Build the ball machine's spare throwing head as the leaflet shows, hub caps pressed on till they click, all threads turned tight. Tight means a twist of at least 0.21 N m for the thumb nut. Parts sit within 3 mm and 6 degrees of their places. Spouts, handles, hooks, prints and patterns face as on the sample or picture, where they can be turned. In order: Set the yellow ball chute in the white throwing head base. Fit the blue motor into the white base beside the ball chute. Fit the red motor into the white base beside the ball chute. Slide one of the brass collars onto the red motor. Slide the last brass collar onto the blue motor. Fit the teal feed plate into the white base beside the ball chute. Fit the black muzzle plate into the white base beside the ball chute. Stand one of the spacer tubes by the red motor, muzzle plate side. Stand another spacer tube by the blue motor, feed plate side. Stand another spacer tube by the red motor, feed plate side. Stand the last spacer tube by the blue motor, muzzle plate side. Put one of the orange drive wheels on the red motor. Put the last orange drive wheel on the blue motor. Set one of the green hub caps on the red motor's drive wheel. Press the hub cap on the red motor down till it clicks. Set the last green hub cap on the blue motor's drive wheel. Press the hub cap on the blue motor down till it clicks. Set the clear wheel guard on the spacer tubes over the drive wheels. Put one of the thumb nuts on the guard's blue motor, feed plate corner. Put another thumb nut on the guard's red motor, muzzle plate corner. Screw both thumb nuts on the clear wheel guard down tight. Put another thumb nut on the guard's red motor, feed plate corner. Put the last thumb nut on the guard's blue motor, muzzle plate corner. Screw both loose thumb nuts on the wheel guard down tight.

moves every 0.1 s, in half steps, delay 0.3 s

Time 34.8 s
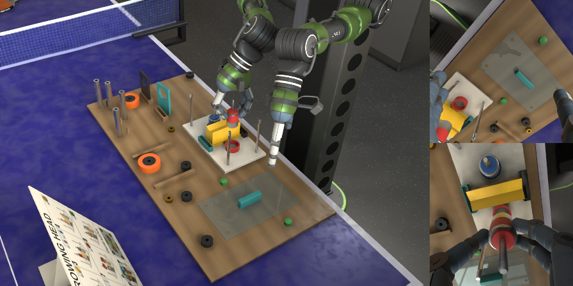C542 R514693493501600502592498540025t500478645i512520646m488521646e527635585 L539684453500600500469500405126t500575645i512426647m488426647e603634534

Rt500511497
hold
R500502503
Rt500510497m500492498
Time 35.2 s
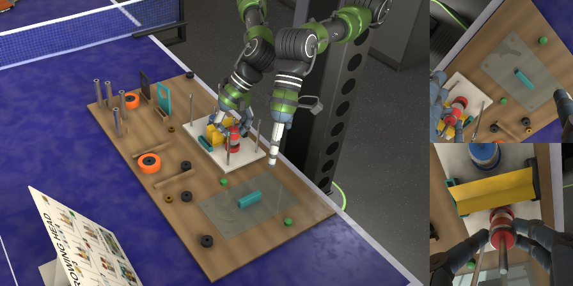C542 R515707491501600501592498540025t500478645i512520646m488521646e528634582 L539684453500600500469500405126t500575645i512426647m488426647e603634534

hold
Ri500492498
hold
hold
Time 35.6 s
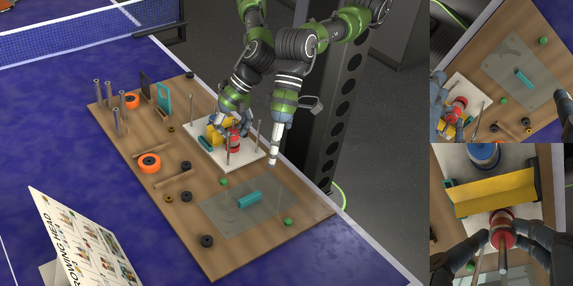C542 R515708491501600501592498540026t500478645i512520646m488521646e528634582 L539684453500600500469500405126t500575645i512426647m488426647e603634534

Rt500509497
Ri500492498m500493498
Ri500493498
R500498503
hold
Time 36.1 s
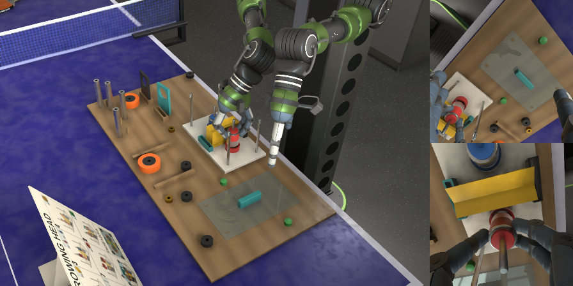C542 R515708491501600501592498540026t500478645i512521646m488521646e528634582 L539684453500600500469500405126t500575645i512426647m488426647e603634534

hold
R502498504
R502500504499500502500
R502502504
R500506503
R500508503
R502510501
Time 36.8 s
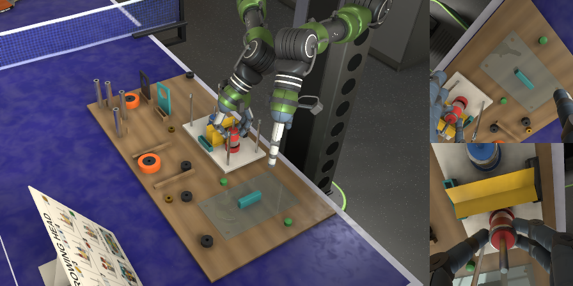C542 R515708491501600501592498540026t500478645i512521646m488521646e528634582 L539684453500600500469500405126t500575645i512426647m488426647e603634534

R502514501
R500516503
R500518503
R500514503
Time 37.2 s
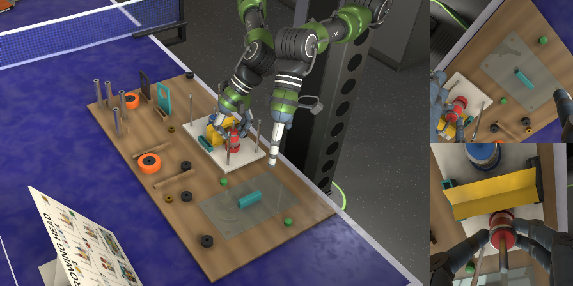C542 R515709491501600501592499540026t500478645i512521646m488521646e528634582 L539684453500600500469500405126t500575645i512426647m488426647e603634534

R500510503
hold
hold
hold
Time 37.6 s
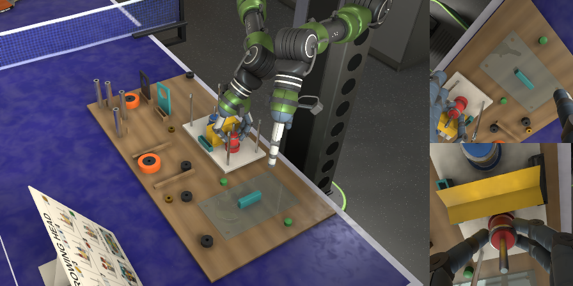C542 R515713491501600501592499540026t500478645i512521646m488521646e528634581 L539684453500600500469500405126t500575645i512426647m488426647e603634534

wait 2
Rt500504499i500496499m500496499
Rt500499500i500499500m500499500
R502498501t500499500i500502500m500502500
R502496501t500498500i500503500m500503500 L499500502t500496500i500504500m500504500
R500484503t500497500i500504500m500504500 L489504501t500488500i500512500m500512500
R502468504t500495500i500505500m500505500 L476512498t500488500i500512500m500511500
R498440512m500503500 L463518497t500489500i500511500m500511500
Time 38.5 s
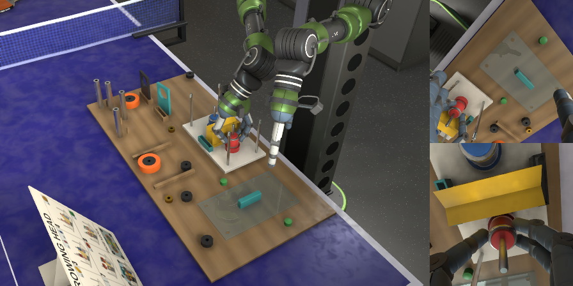C542 R515713491501600501592499540028t500477645i512521647m488522647e528634581 L539684453500600500469500405126t500575645i512426647m488426647e603634534

R496414523t500504500i500495500m500495500 L454522495t500489500i500511500m500511500
R488398545t500505500i500495500m500495500 L451524495t500489500i500511500m500511500
R482398571500498500500i500495500m500495500 L449526496t500489500i500511500m500511500
R475410597t500502500i500499500m500498500 L446528496t500489498i500511498m500511498
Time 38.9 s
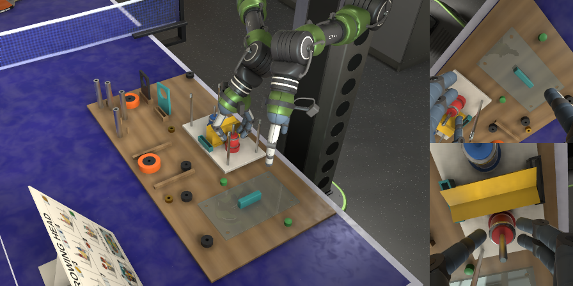C542 R515709491501600501592499540038t500472645i512527647m488527647e528634582 L537686453500600500469500405106t500562646i512439647m488439647e602634532

R471426614500496500500t500504499i500496499m500496499 L441528495t500489493i500511493m500511493
R468446628t500503500i500497500m500497500 L440528494t500488488i500512488m500512488
R467462635500496500500t500504499i500496499m500497499 L438530492t500488486i500512486m500512486
R464476638t500510497i500492498m500492498 L440530491t500489490i500511490m500511490
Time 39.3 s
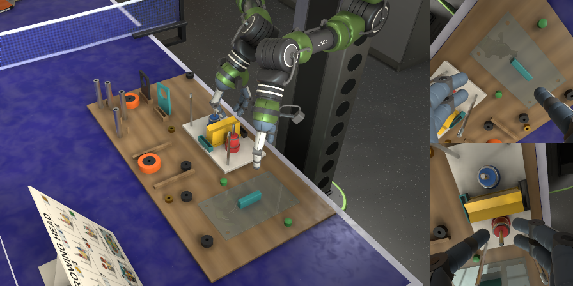C542 R512694500501600500591499541028t500477645i512522647m488522647e527637593 L529690452500600500468500405078t500548645i512453646m488453647e599636526

R466484639499496502500t500502500i500499500m500499500 L438532492t500489495i500510495m500510495
R466488639t500505499i500496499m500496499 L441532492t500490499i500509499m500509499
R466490639502496501500t500495502i500504501m500503501 L440530494t500499498i500504499m500504499
R466490636m500503501 L440530494t500497500i500502500m500503500
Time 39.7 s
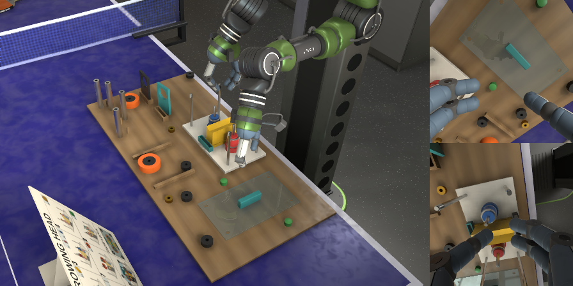C542 R507687520501600500591499542017t500483644i512517646m488517645e527637613 L519695450500600500469500405046t500532631i512470632m488470632e593637520

R467492632502496501500 L440530491t500496498i500502499m500502499
R473492619 L440532491t500491497i500505498m500505498
R476494603 L440530491t500499500i500501500m500501500
R482494577 L440530491t500497499i500503499m500503499
